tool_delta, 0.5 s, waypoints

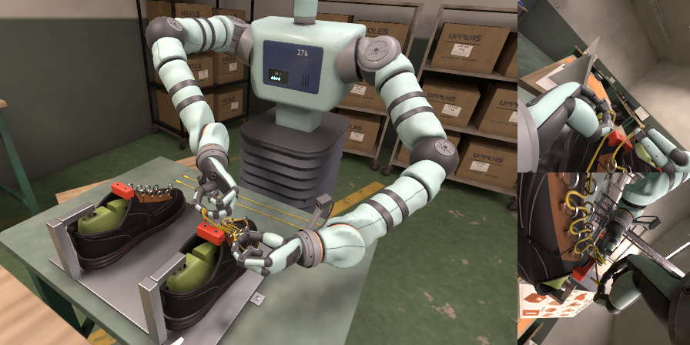R -75 314 389, -42 21 -89, 90 0 -43, 0, tips 15 32 90, 17 44 91, 6 37 53. L -21 335 348, -96 -10 28, 28 0 96, 0, tips 15 -31 90, 16 -44 92, 6 -38 54. Base. Camera 491, 3 50 86, 100 -6 0

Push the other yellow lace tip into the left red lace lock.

R505500502499493506501t502511494i501490493m500500500 L500500500500500500501t502487493i503512491m500500500 B500500500
